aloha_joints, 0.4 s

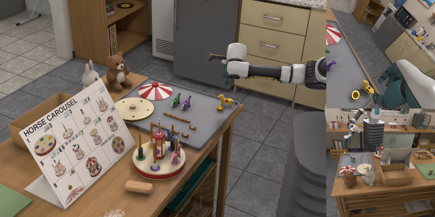R joints 0 47 94 5 -86 82, 383 -597 966, 2 -9 -100, 19 -98 9, 14, tips 15 26 124, 15 67 126, 6 44 74, -10 40 66, -21 39 60. Torso joints 455. Base. Camera 310 1054 1860, 17 -83 -54, -98 -20 0
[-0.004, 0.815, 1.636, 0.082, -1.500, 1.437, 0.15, 0.015, 0.026, 0.124, 0.015, 0.067, 0.126, 0.006, 0.044, 0.074, -0.010, 0.040, 0.066, -0.021, 0.039, 0.060, 0.455, 0.000, 0.000, 0.000]

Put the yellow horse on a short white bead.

[-0.031, 0.826, 1.595, 0.102, -1.424, 1.511, 0.18, 0.015, 0.024, 0.124, 0.014, 0.069, 0.125, 0.007, 0.044, 0.073, -0.010, 0.040, 0.065, -0.021, 0.039, 0.060, 0.455, 0.000, 0.000, 0.000]
